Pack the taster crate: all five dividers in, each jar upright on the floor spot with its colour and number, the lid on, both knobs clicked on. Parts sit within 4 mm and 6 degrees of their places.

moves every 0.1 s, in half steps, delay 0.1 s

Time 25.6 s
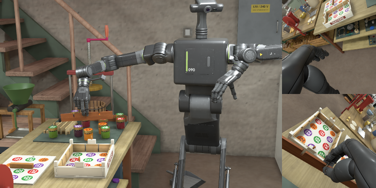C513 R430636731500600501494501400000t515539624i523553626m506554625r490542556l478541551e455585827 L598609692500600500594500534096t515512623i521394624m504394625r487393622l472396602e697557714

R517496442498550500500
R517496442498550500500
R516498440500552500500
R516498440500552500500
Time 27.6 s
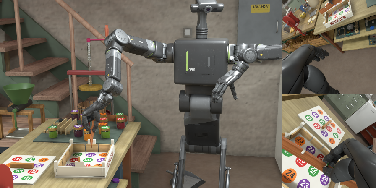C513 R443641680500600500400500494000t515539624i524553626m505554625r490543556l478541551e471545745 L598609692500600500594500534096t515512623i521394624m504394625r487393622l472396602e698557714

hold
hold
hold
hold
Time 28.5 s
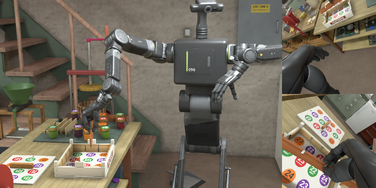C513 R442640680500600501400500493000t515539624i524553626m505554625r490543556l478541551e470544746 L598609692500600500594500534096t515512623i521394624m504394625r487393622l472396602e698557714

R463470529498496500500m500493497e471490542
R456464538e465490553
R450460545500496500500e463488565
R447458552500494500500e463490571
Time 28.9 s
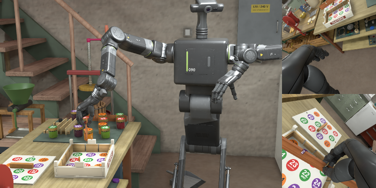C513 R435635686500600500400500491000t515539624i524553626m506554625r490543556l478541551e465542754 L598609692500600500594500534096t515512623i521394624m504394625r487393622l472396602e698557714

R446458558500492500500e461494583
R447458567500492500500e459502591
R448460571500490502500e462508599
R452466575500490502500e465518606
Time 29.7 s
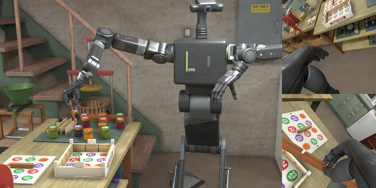C513 R415621712500600500403500477000t515539624i524553626m506554625r490543556l478541551e451547793 L598609692500600500594500534096t515512623i521394624m504394625r487393622l472396602e698557714

R493500556500484500500e493584584
R499506546502482500500
R504508539502482500500
R511512534500480500500
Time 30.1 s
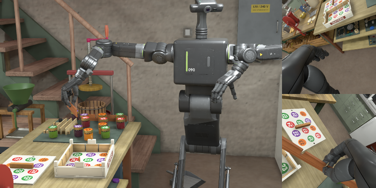C513 R412621724500600500406500466000t515539624i524553626m506554625r490543556l478541551e449564811 L597609692500600500594500534096t515512623i521394624m504394625r487393622l472396602e698557714

R516516527500478500500e520610540
R525522520500472500500e526604530
R543526509500462500500e531598523
R560530493500454500500e533594511
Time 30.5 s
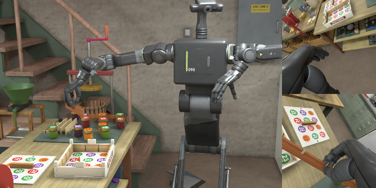C513 R415625730500600500413500451000t515539624i524553626m506554625r490543556l478541551e453586819 L597609692500600500594500534096t515512623i521394624m504394625r487393622l472396602e698557714

R562522477500456502500e530584492
R556512468500464500500e524570475
R546504467500472500500e519558467
R539500470500478500500e515546466
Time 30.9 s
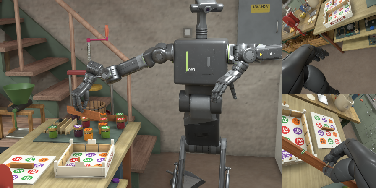C513 R427630727500600500431500428000t515539624i524553626m506554625r490543556l478541551e459603819 L598609692500600500594500534096t515512623i521394624m504394625r487393622l472396602e697557714

R535498473500482500500e513538468
R528496478500484500500e511530471
R521496483500488500500e510522475
R516496486500492500500e507516481
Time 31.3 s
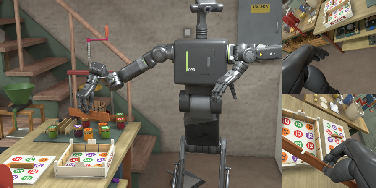C513 R433630721500600500442500419000t515539624i524553626m506554625r490543556l478541551e461611812 L598609692500600500594500534096t515512623i521394624m504394625r487393622l472396602e697557714

R511496492500496500500e504510488
hold
hold
R500496500
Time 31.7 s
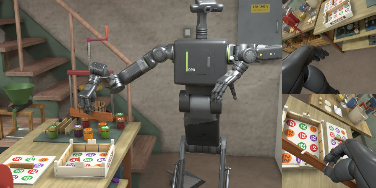C513 R436630719500600500445500416000t515539624i524553626m506554625r490543556l478541551e463614809 L598609692500600500594500534096t515512623i521394624m504394625r487393622l472396602e697557714

hold
Rt503516494i497489495
R502492498
R502476498
R504464486
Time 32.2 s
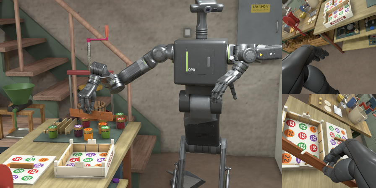C513 R436629719500600500445500417000t515539624i524553625m506554625r490543556l478541551e462614809 L598609692500600500594500534096t515512623i521394624m504394625r487393622l472396602e697557714

R509464457500504500500
R516472424500510500500
R520484398500522500500
R524494386500532500500
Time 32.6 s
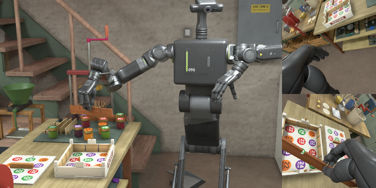C513 R437623711500600500442500418000t515539624i524553625m506554625r490543556l478541551e459609801 L598609693500600500594500534096t515512623i521394624m504394625r487393622l472396602e698557714

R523504390500540500500
R523512404500546502500
R518524424498548502500
R515532442498548502500
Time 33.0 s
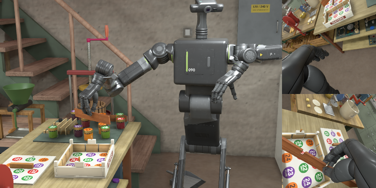C513 R441624690501600501423501437000t515539624i524553625m506554625r490543556l478541551e463611775 L598609692500600500594500534096t515512623i521394624m504394625r487393622l472396602e697557714

R510540459500548502500
R509546469500548500500
R505550479500548500500
R504550486500546502500
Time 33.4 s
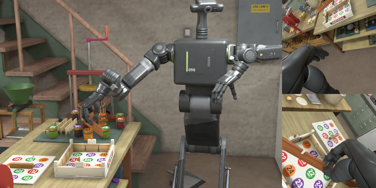C513 R444632679500600501406500467000t515539624i524553625m506554625r490543556l478541551e471613761 L598609692500600500594500534096t515512623i521394624m504394625r487393622l472396602e697557714

R503546492500542502500
R503542496500538500500
R500536500500530500500
R500538500500520500500
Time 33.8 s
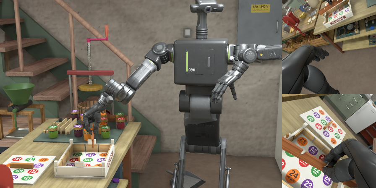C513 R444642677500600501400500497000t515539624i524553625m506554625r490543556l478541551e479615753 L598609692500600500594500534096t515512623i521394624m504394625r487393622l472396602e698557714

R500552500498510500500
R502560502
R502554502
R500536502
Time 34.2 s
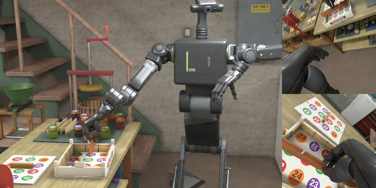C513 R444653676501600500400501507000t515539624i524553625m506554625r490543556l478541551e482618752 L598609692500600500594500534096t515512623i521394624m504394625r487393622l472396602e698557714

R500516502
hold
hold
hold
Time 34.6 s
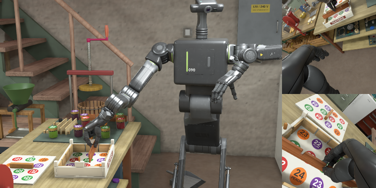C513 R444658676500600500400500507000t515539624i524553625m506554625r490543556l478541551e483619753 L598609692500600500594500534096t515512623i521394624m504394625r487393622l472396602e698557714

hold
R499498504
hold
R499496504
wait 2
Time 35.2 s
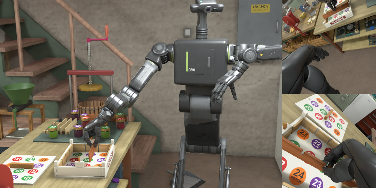C513 R444658677500600500400500507000t515539624i524553625m506554625r490543556l478541551e483619753 L598609692500600500594500534096t515512623i521394624m504394625r487393622l472396602e698557714

hold
Ri498491497l501499502
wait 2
Rl501499501
hold
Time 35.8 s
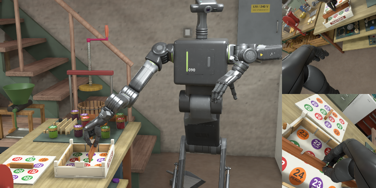C513 R444658677500600500400500507000t515539624i525553626m506554625r490543557l479540552e483619753 L598609692500600500594500534096t515512623i521394624m504394625r487393622l472396602e698557714

Rl501499501
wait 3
R500504500503504507500
R500508500507508509500
R502510500507508509500
R500508500503504507500
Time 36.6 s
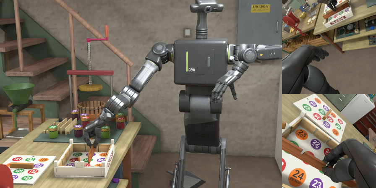C513 R444659677497600502400497509000t515539624i525553626m506554625r490543557l479539553e484619751 L598609692500600500594500534096t515512623i521394624m504394625r487393622l472396602e698557714

R500514502
R500522502
R501530504
R502534502
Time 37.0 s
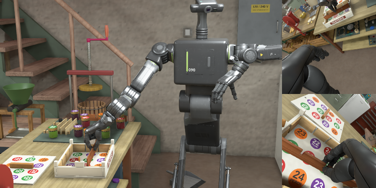C513 R444662677494600504401494511000t515539624i525553626m506554625r490543557l479539553e485619751 L598609692500600500594500534096t515512623i521394624m504394625r487393622l472396602e698557714

R500532502
R500526500
R500516502
R500508502
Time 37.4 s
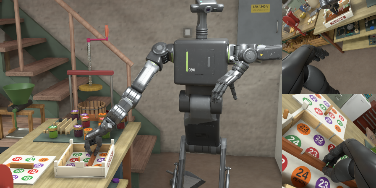C513 R444669677494600504401494511000t515539624i525553626m506554625r490543557l479539553e487621750 L598609692500600500594500534096t515512623i521394624m504394625r487393622l472396602e698557714

R500504502
hold
hold
R500498502t502512496i498493498m500494498l500499501
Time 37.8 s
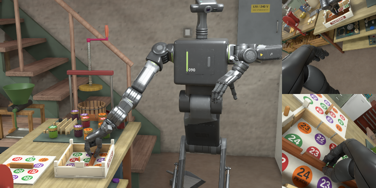C513 R444670677494600504401494511000t515539624i525553626m506554625r490543557l479539553e487621750 L598609692500600500594500534096t515512623i521394624m504394625r487393622l472396602e698557714

R500496502t501504499i499498499m500498499
Rt500499500i500501500m500501500l500501500
R500494502t500499500l500501500
R500484502t500498500i500502500m500502500
R502470502t500498500i500502500m500503500
R502450502t500495500i500507500m500506500r500499501l501500501
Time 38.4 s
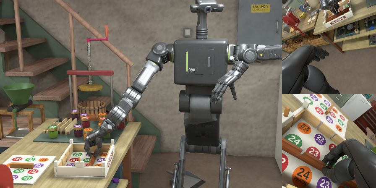C513 R444669677494600504401494511004t515536625i525555626m506556625r490543556l479540553e487621750 L598609692500600500594500534096t515512623i521394624m504394625r487393622l472396602e698557714

R500432502t500494500i499509500m500507500r500500503l500500503
R498424502i499507499r500498506
R500426500r500499503l500500503e483476493
R502440500r500499502l500500503e485478494
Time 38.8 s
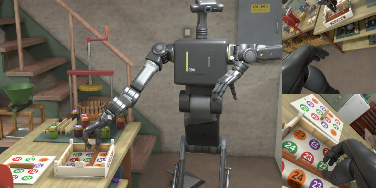C513 R444657677494600504401494511017t515531625i524563626m506563625r490542559l478539556e485619750 L598609692500600500594500534096t515512623i521394624m504394625r487393622l472396602e698557714

R500458502r500500502
R500480502r500500503
R500490502l501500501
Rr500500502l501500501
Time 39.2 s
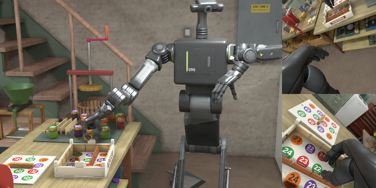C513 R444648677494600504401494511019t515530625i524564625m506563625r490541563l478539558e482616750 L598609692500600500594500534096t515512623i521394624m504394625r487393622l472396602e698557714

hold
Rr500499501
Rr500499501 B501501498
B506502490
B513504479
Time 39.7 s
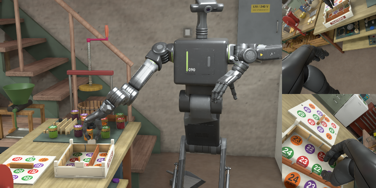C513 R444648677494600504401494511019t515530625i524564625m506563625r490541565l479539559e482616750 L598609692500600500594500534096t515512623i521394624m504394625r487393622l472396602e697557714

R500500498r500500501 B520507468
R499502494502500500500 B526509459
B531510449
R501500496 B536511442
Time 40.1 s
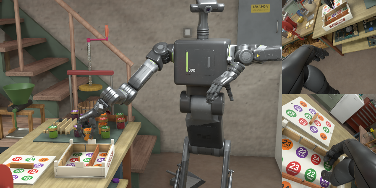C513 R435648682495600504402494520019t515530625i524564625m506563625r490540566l479539559e480615750 L590609683500600500597500525096t515512623i521394624m504394625r487393622l472396602e691557695

B541512434
B544513430
B546514425
B548514422
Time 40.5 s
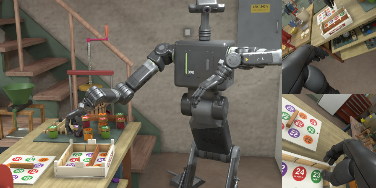C513 R418648694495600506408493538019t515530625i524564625m506563625r490540566l479539559e475615753 L570609666500600500600500506096t515512623i521394624m504394625r487393622l472396602e672557659

B549514420
B549514421
B548513423
B546513427
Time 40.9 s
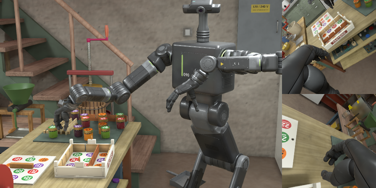C513 R400648714497600507420494559019t515530625i524564625m506563625r490540566l479539559e470615758 L541610650500600500598500482096t515512623i521394624m504394625r487393622l472396602e638557619

B542512433
B538511438
B533510445
B528509454
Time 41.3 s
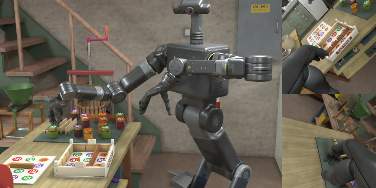C513 R389648735499600507434494575019t515530625i524564625m506563625r490540566l479539559e467616763 L513610643500600500593500462096t515512623i521394624m504394625r487393622l472396602e602557592

B522508464
B516506474
B509503484
hold
